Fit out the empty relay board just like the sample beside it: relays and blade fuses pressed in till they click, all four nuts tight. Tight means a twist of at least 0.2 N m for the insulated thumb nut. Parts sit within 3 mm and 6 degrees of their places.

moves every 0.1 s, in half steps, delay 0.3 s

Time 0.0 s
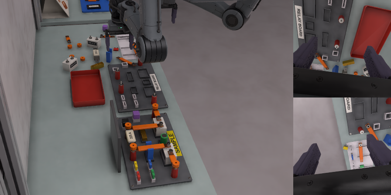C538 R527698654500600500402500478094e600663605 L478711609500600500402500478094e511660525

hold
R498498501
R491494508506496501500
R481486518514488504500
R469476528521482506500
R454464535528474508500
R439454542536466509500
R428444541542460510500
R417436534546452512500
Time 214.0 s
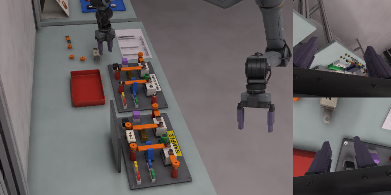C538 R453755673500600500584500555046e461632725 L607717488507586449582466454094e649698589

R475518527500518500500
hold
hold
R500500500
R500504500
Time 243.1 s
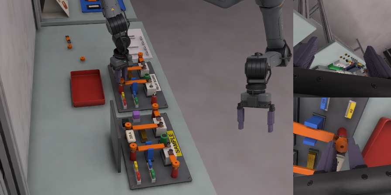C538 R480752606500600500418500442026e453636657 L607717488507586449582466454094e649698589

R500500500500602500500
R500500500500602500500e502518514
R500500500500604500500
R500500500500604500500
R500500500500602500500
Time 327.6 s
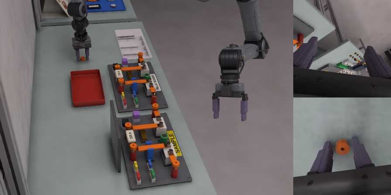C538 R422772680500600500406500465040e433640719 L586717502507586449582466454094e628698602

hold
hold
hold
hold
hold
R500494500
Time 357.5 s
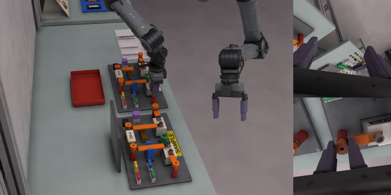C538 R519755586500600500491500600026e469660632 L586717502507586449582466454094e628698602

R504500499500602500500e502500500
R504500498500604500500e502500500
R504500498500604500500e502498498
R504500498500602500500e502502500
R504500498500602500500
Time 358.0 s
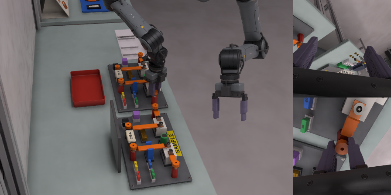C538 R520755587500600500578500563026e469660633 L586717502507586449582466454094e628698602

R502500498500604500500
R502500498500596500500
R502500498500560500500
hold
hold
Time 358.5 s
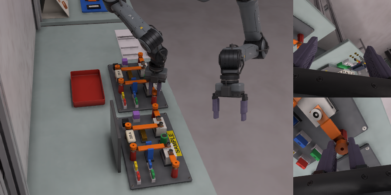C538 R520755587500600500592500462026e470665636 L586717502507586449582466454094e628698602

hold
R502500498500500500510
R502500498500500500505
hold
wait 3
R498500500500476500500e497488490
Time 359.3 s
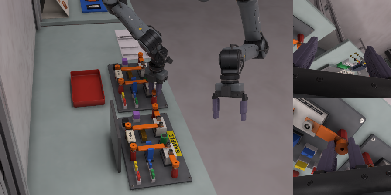C538 R520755587500600500584500446026e471666636 L586717502507586449582466454094e628698602

R500500500500434500500
R500500500500406500500
R500500500500398500500
R500500502500398500500e496464480
R500498500500398500500
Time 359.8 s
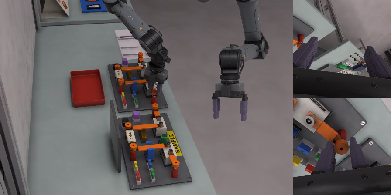C538 R520755586500600500594500467031e470664635 L586717502507586449582466454094e628698602

R500498498500398500500
R500500500500398500500
R498500500500398500500e501464480
R500500500500396500500
R500500500500396500500
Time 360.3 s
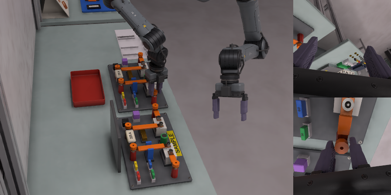C538 R520755586500600500580500560031e470655629 L586717502507586449582466454094e628698602

R500500500500398500500
R500498500500398500500e505478489
R500498500500398500500e500494498
R500500502500398500500e498502502
R500502500500398500500e500498500
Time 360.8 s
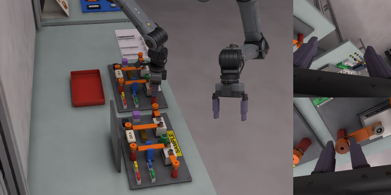C538 R520755586500600500494500600031e471646624 L586717502507586449582466454094e628698602

R500500500500398500500e498502502
R500500500500398500500e500500500
R500500500500398500500e498496500
R500500500500396500500e500500500
R500500500500396500500e498504502
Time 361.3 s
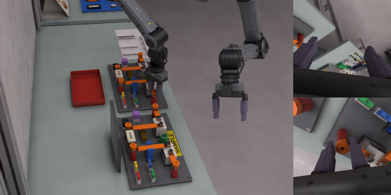C538 R520755586500600500414500551031e471645624 L586717502507586449582466454094e628698602

R500500500500398500500e498502502
R500500500500398500500e500498500
R500500500500396500500e502498498
R500500500500420500500e498498500
R500500500500462500500
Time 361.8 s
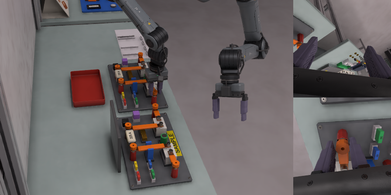C538 R520755586500600500410500457031e471645624 L586717502507586449582466454094e628698602

hold
hold
R500500500500502500469
hold
hold
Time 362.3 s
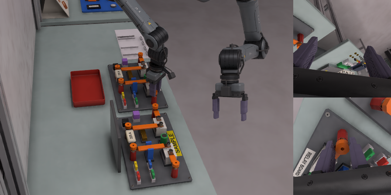C538 R520755586500600500447500415031e471645624 L586717502507586449582466454094e628698602

hold
hold
hold
R500500500500506500500
R500500500500542500500
R502500500500582498500
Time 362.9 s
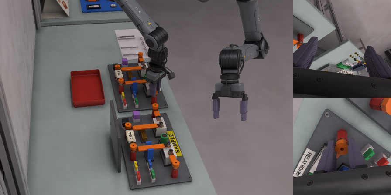C538 R520755586500600500446500416026e471645624 L586717502507586449582466454094e628698602

R502500500500600498500
R502500500500602500500
R502500502500602500500
R502500502500602498500
R502500502500602498500
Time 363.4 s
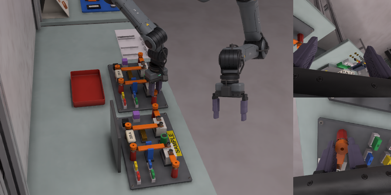C538 R520755586500600500412500453026e470650627 L586717502507586449582466454094e628698602

R502500502500602500500
R502500502500602498500e501518510
R502500502500602498500e501508504
R504500501500602500500e500500500
R504500501500602500500e500502502
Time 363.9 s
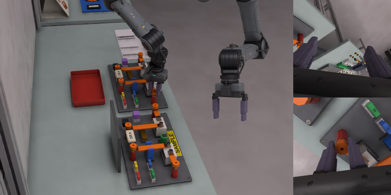C538 R520755586499600500412500547026e469660632 L586717502507586449582466454094e628698602

R504500499500602498500e500502502
R504500499500602498500e498498500
R504500499500602500500e500502502
R504500499500602500500e498500500
R504500499498602498500e498500500
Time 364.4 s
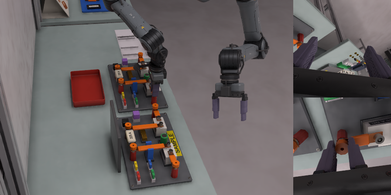C538 R519755586500600500499500600026e470660633 L586717502507586449582466454094e628698602

R504500499498602500500e498500502
R504500499500602500500e500500500
R504500498500602500500e500502502
R504500498500604500500e500498500
R502500498498604500500
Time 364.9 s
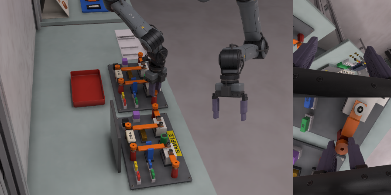C538 R520755587500600500576500565026e470661633 L586717502507586449582466454094e628698602

R502500498498602500500e503520512
R502500498500596500500
R502500500500562500500
hold
hold
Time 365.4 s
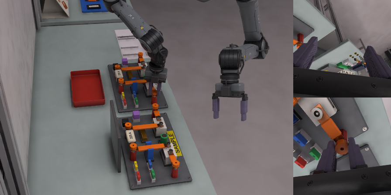C538 R520755586500600500597500474027e470663634 L586717502507586449582466454094e628698602

hold
R502500500500530498500
R502500500500556498500
R502500500500542500500
R502500500500518500500
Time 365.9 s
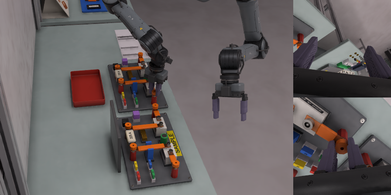C538 R520755586499600500586500449024e470665635 L586717502507586449582466454094e628698602

hold
hold
R502500500500504500510
R502500500500504500506
hold
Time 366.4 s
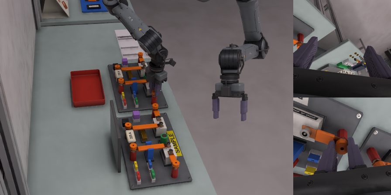C538 R520755586500600500570500429024e471667637 L586717502507586449582466454094e628698602

hold
hold
hold
R498500500500500500500
hold
hold
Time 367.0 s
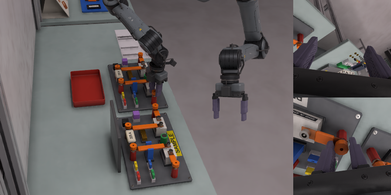C538 R520755586500600500569500428030e471667637 L586717502507586449582466454094e628698602

R500470500500498500530
R500442498500492498500
R499434496500480500500e480460482
R498436500500470500500e478440472
R500440502500466500500e480434472
R500444500502464500500e485438476
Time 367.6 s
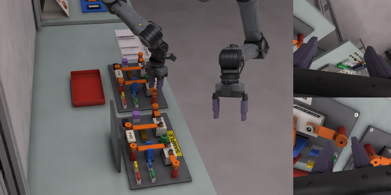C538 R520747586501600500573499431045e470665636 L586717502507586449582466454094e628698602

R502452500502468500500e489444477
R500462500500474500500e492448481
R500478500500486500500e495468491
hold
hold
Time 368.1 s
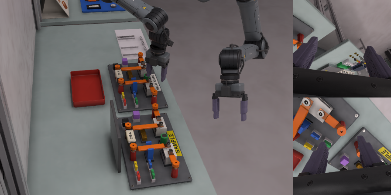C538 R520732586500600500590500457060e464649630 L586717502507586449582466454094e628698602

hold
hold
hold
hold
hold
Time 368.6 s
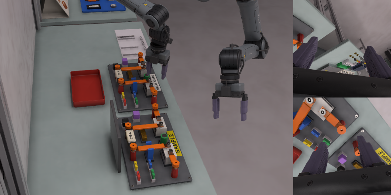C538 R520730586500600500592500460060e464645628 L586717502507586449582466454094e628698602

hold
hold
hold
hold
hold
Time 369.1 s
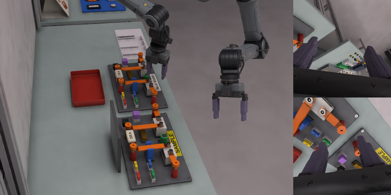C538 R520730586500600500592500460060e464645628 L586717502507586449582466454094e628698602

done
